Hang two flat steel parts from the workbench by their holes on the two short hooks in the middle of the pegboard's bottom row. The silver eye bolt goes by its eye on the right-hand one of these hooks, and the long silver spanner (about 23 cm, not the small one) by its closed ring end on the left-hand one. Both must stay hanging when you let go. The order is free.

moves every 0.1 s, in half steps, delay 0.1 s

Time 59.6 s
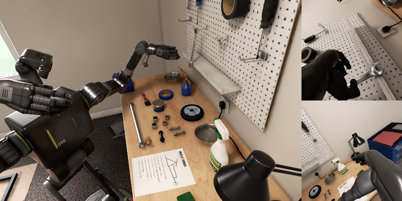C534 R422564366555556563576499435096t515488623i521606624m504606625r487607622l472604602e355589295 L527610523590526535464502593016t517475606i517432608m507457574r490460566l479461560e427653534

done
